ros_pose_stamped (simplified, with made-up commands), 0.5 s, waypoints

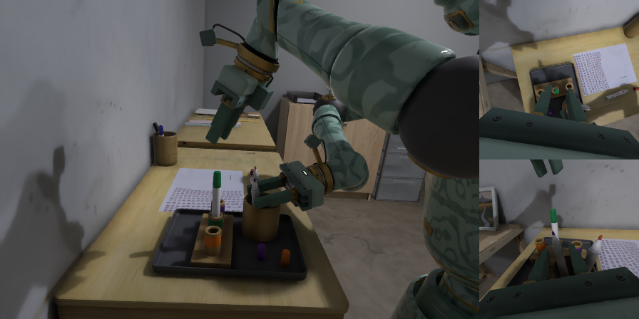R 551 198 101, 84 50 -21, 53 -84 15, 36. L 618 247 232, 43 -7 -90, -16 -99 0, 29. Base. Camera 454 729 358, 23 -92 -32, -96 -27 6
right_pose: {position: {x: 0.5512, y: 0.1976, z: 0.1008}, orientation: {x: -0.733, y: -0.260, z: -0.617, w: 0.120}}
right_gripper: {position: 0.0361}
left_pose: {position: {x: 0.6177, y: 0.2469, z: 0.2316}, orientation: {x: 0.971, y: -0.080, z: 0.225, w: 0.016}}
left_gripper: {position: 0.0285}
base: {forward: 0.0000, left: 0.0000, turn_left: 0.000}

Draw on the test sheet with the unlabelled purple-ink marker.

right_pose: {position: {x: 0.5517, y: 0.1979, z: 0.1028}, orientation: {x: -0.733, y: -0.260, z: -0.617, w: 0.120}}
right_gripper: {position: 0.0001}
left_pose: {position: {x: 0.6174, y: 0.2462, z: 0.2309}, orientation: {x: 0.971, y: -0.081, z: 0.225, w: 0.016}}
